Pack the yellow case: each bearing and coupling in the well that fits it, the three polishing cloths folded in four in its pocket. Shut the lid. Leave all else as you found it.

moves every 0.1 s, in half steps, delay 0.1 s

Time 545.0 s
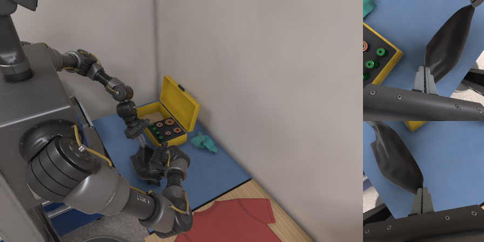C541 R488743439500593538599494515001e499682351 L460743483533593482445504417001e390652527

R527448487512490495500 L524446490503514490500
R529440485514488495500 L528440487501516488500
R530438483514486494500 L531436486501516488500e511470513
R529436485514486494500 L531436486501516488500e513468512
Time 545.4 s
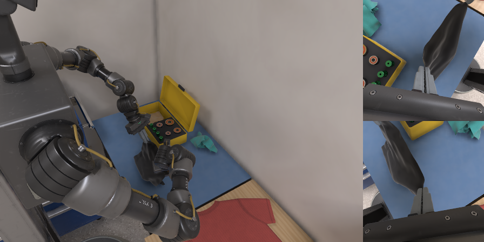C541 R493732437501589545597488521001e504680345 L465733480539590480438510422001e391649529

R529438485514486494500 L531438486501518488500
R533440484514486495500 L533440486502518486500
R540442484514486494500 L539442486502518486500
R544448485512486493500 L544446485501516488500
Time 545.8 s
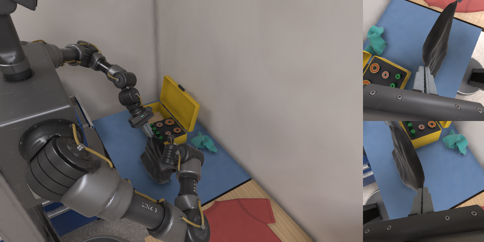C541 R499720433500584554594482529001e510675337 L472720478544587476430517431001e393643531

R550454485510490494500 L551454487501514488500
R556460486510492494500 L555460488501512490500
R560466485510492494500 L559466489503510490500
R562470486508492494500 L561468488503508490500
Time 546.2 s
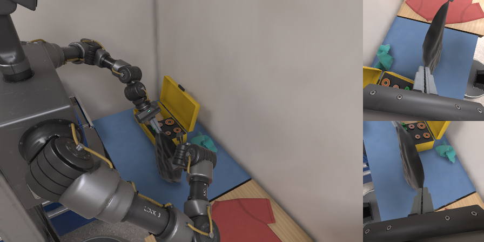C541 R510711431499580560590475534001e515669330 L482711475548583472425523438001e399640531

R564472487508492494500 L561472488503508490500
R560474487507494496500 L560476487503508490500
R553480488507494496500 L553478490503508490500e538488490
R546482490507496496500 L544482491502508492500
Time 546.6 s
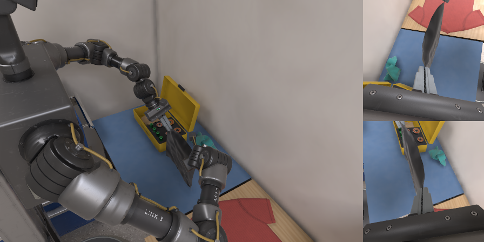C541 R523705428499576565587469538001e519663323 L496705472552580471423530443001e410638528

R537484494505496495500 L535484495502506494500
R526488495 L526488495501504496500
R515492498502498499500 L515492498
R504498499
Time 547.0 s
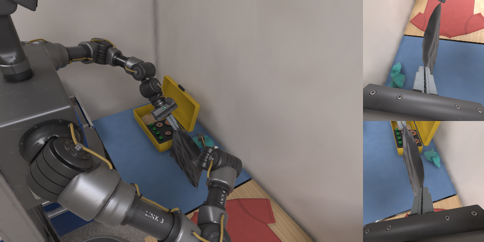C541 R529702426499574567586467539001e520662321 L502702472554579470422532446001e413637527

hold
hold
hold
hold
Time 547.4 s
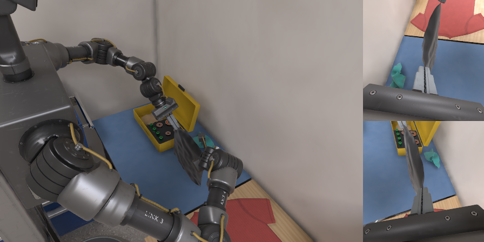C541 R529702426499574567586466539001e520662320 L502702472554579470422532446001e414637527

hold
hold
hold
hold
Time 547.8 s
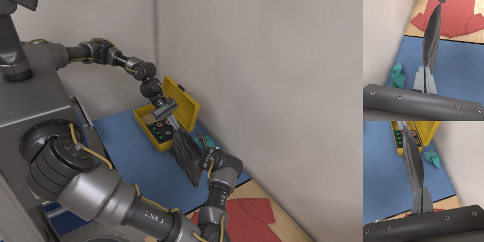C541 R530702426499574567586466539001e520662320 L502702472554579470422532446001e414637527

hold
hold
hold
hold
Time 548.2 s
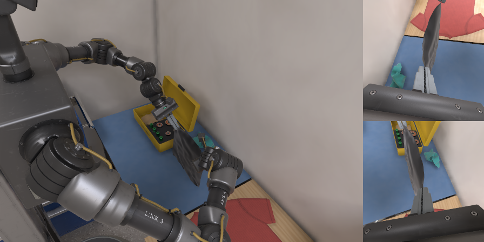C541 R529702426499574567586466539001e520662320 L502702472554579470422532446001e414637527

hold
hold
hold
R498502499 L500502500
R497514497 L497514497
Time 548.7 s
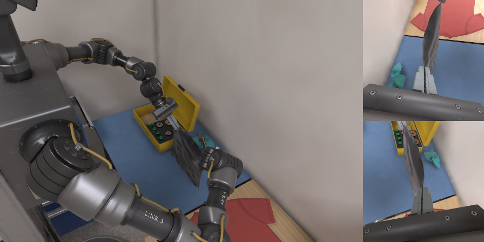C541 R529702426499574567586466539001e520662320 L502702472554579470422532446001e414637527

R491530495 L491530493
R488544492 L486544492
R482548489 L482548489
R473542484 L473542484
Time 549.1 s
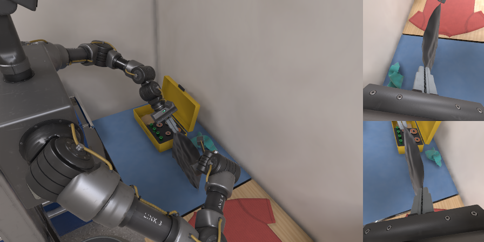C541 R528709425499574567586466539001e517666318 L500709470553579470422532446001e412642525

R463536477 L464536480
R457528474 L457528476
R456522473 L454522473
R455522475 L456522473
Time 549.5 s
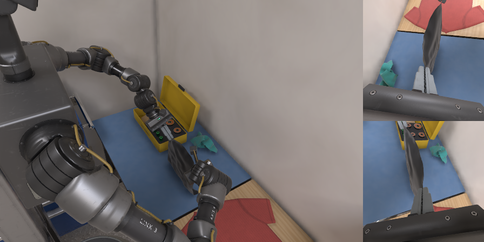C541 R521715422499574567586466539001e513669314 L494715467554579470422532446001e408646525

R457528474 L457528476
R459532474 L461532477
R461534477 L463534477e476522496
R462536479 L463536477e476522496
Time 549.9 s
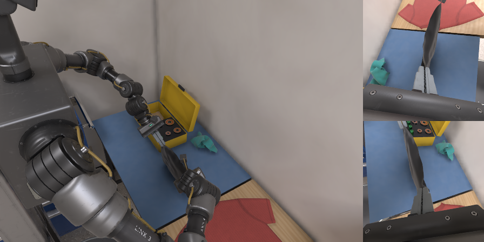C541 R512722416499574567586466539001e506673306 L484722461554579470422532446001e402652524

R462536479 L461536477
R463536477 L463536477
R463538477 L462538479
R463538477 L462538479
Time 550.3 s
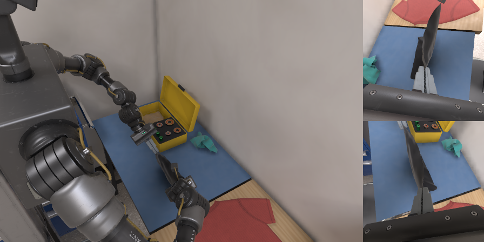C541 R504729411499574567586466539001e499677301 L477729456554579470422532446001e397658522

R465538478 L462536479
R465538478 L464538480
R466536480 L466536480
R469532483 L470532481
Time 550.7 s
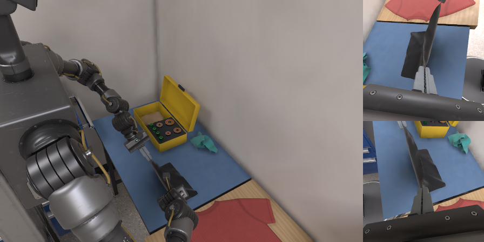C541 R498736407499574567586466539001e494679297 L470736452554579470422532446001e392662520

R475528485 L475528485
R480522488 L480524488
R486516492 L486516492
R493508496 L491508495
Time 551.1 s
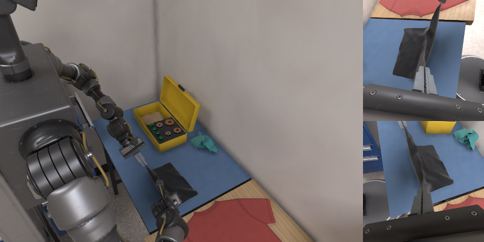C541 R492742404499574567586466539001e488681294 L465742449554579470422532446001e388667518

hold
L500500500
R500500500
hold
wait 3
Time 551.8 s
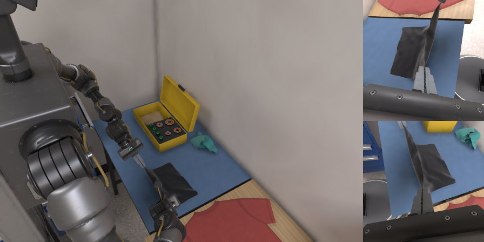C541 R491743404499574567586466539001e487681294 L464743449554579470422532446001e387667517

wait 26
R511504511498502501500 L508504508501498502500
R523510523495502503500 L517510519501496504500e524492503
R535516532495504503500 L528516526502494509500
R540520536495504503500 L533520530501492511500
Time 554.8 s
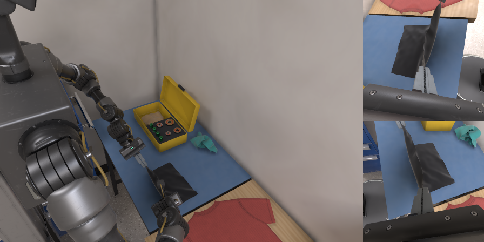C541 R495745407499575566587468538001e490682299 L467745452552581472423530444001e391666518

R540526534493504504500 L533526530501492511500
R537530533493504504500 L531530529504494509500
R535532530493504502500 L530532525504494509500
R536534529495504503500 L530534525502492509500
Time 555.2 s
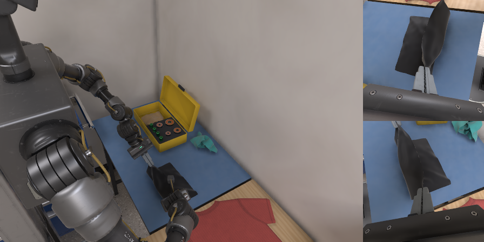C541 R502750414499578563589472537001e492684307 L473750457548584475423526441001e396666517

R538534529495506503500 L532534526502492509500
R537532531493506502500 L534534528502492509500
R539528532493506502500 L534530528503492511500
R539528532493506504500 L534528528503492511500
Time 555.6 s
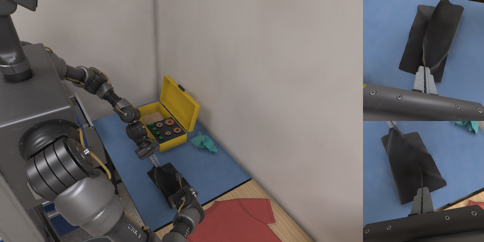C541 R510757420499580559590475535001e495685318 L479757462544587478425522437001e403667513

R539528532493506504500 L536526529503492511500
R539524532493504504500 L534524528503492511500
R534520526493504502500 L530520525501492511500
R531516523493504502500 L527516522502492509500
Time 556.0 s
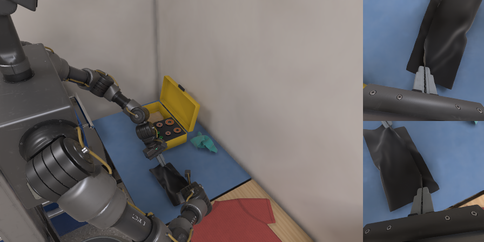C541 R519763427499583555593480532001e498685333 L487763469537591482428516433001e413668507

R524512517 L522512517502494507500
R519506515498502501500 L518508511503496505500
R509504507 L509504507
hold
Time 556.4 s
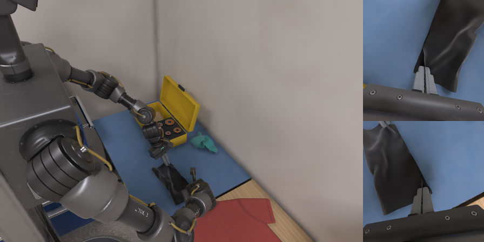C541 R523765430498585553593482531001e500683339 L491765471534593485429515431001e418668504

hold
hold
hold
R504504501 L504502501
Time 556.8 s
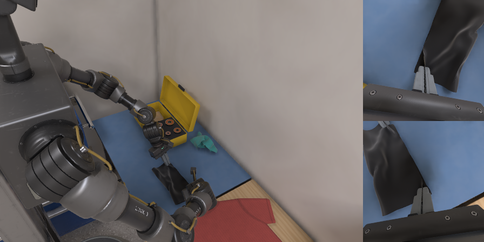C541 R522765430499585553593482531001e500683339 L491765472534593485429515431001e418668504

R507506504 L507504504
R509504505 L507504504
R507500504500502500510 L505502504500500500510
R501498502500502500509 L502500501500500500508
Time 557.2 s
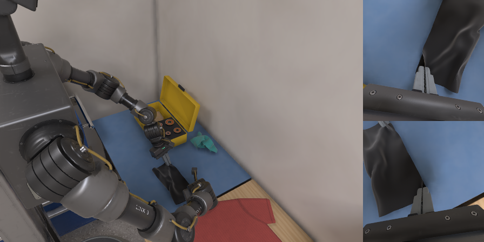C541 R524766431499585553593482531001e500683341 L492766472534593485429515431001e419668504

R498498501500500500518 L500498500500500500517
R496498499 L499496498
R499496498500500500517 L498496499500500500519
R499496498 L496498499
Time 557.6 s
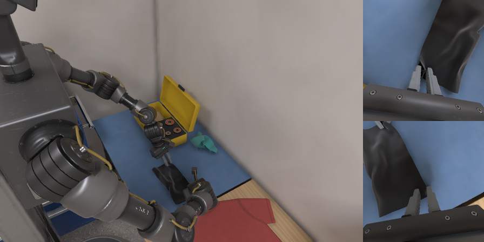C541 R524765431499585553593482531028e500683341 L492765472534593485429515431028e419668504

R498496499 L496498499e503494505
R496498499
R497492497 L498492499
R498472493 L492470500
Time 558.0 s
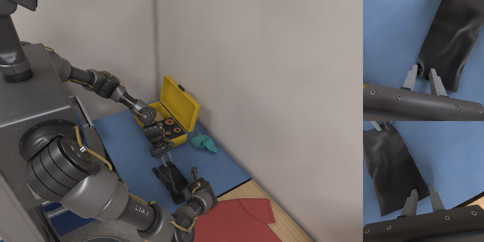C541 R523764430499585553593482531028e500683340 L491764472534593485429515431028e419667505

R496450493 L489448503498498499500
R491450495498498499500 L486444506494490500500
R484462500498498501500 L481456507487482501503
R480476505495496503500 L482468505482474499500
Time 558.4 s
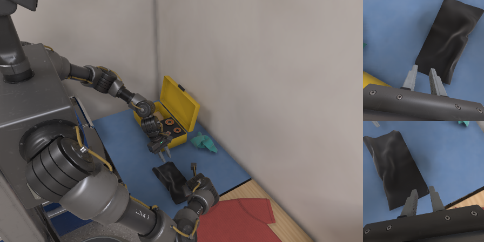C541 R522755429499585552593482531028e502682335 L489754473535592483434512426028e414663511

R478484506495496503503 L481478507480470499500
R477488508495496503500 L482480505477468500500
R475492508495498503500 L479480507477468500500
R475490508495498503500 L480480505478468498500
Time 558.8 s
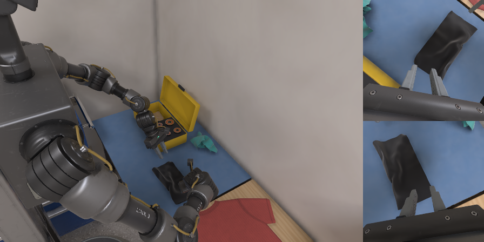C541 R518753430496587550593485534031e502682336 L486750474540589478450501414031e407664514

R475492508495496503500 L479482507478468498503
R477490508495496503500 L479482507477468500500
R477490508495496503500 L481480507477468500500
R475490508495498503503 L481480507480468499500e455498512
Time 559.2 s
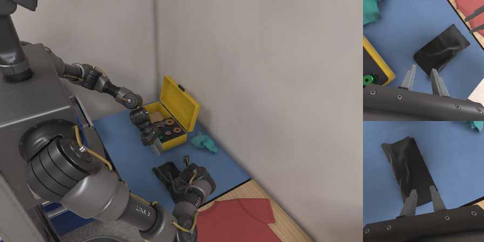C541 R512751432493589546592488537031e502682340 L481746476546585474473485405034e395665518

R475492508495498503500 L479482507480468499503
R475492508495496503500 L479482509478468498500
R478492506495496503500 L479484507480472499500
R484496506496498501500 L488490505488482499500
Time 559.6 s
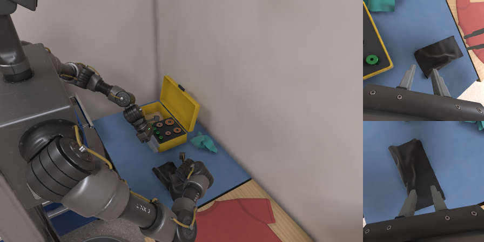C541 R507749434491590543592491539034e502682343 L477742477553580473494472404037e385665519

hold
L501500498498498499500
hold
hold
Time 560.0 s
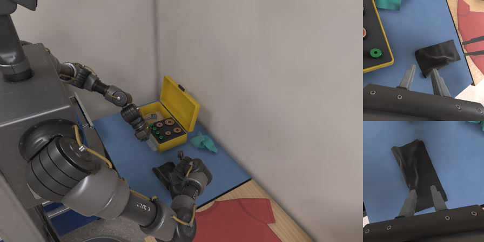C541 R506749434491590542592491539034e501682344 L476742477554580473498469405037e384665519

R491496504498498501500 L493496504492488500503
R481494507 L483492508484476500500
R476496510496498501500 L481492509477470502500
R475498510496498501500 L481496509476472504500
